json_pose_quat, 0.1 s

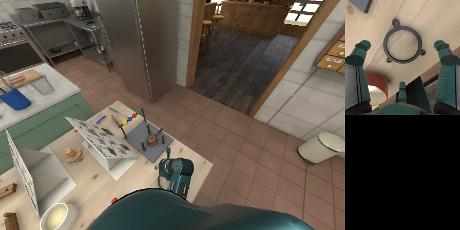R 297 -107 904, 1 0 -100, -81 -58 0, 148, tips 0 -84 152, 73 42 153, -73 42 152. Base. Head -26 49. Camera 100 -33 1643, 59 -29 -75, -43 -90 0
{"arm": {"position": [0.297, -0.107, 0.904], "rotation": [0.000, -0.890, 0.457, -0.003], "gripper": 0.148, "thumb": [0.000, -0.084, 0.152], "index": [0.073, 0.042, 0.153], "middle": [-0.073, 0.042, 0.152]}, "base": [0.000, 0.000, 0.000], "head": [-0.449, 0.850]}

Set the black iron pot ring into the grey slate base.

{"arm": {"position": [0.297, -0.107, 0.897], "rotation": [-0.001, -0.890, 0.456, -0.004], "thumb": [0.000, -0.084, 0.153], "middle": [-0.073, 0.042, 0.153]}, "head": [-0.446, 0.850]}
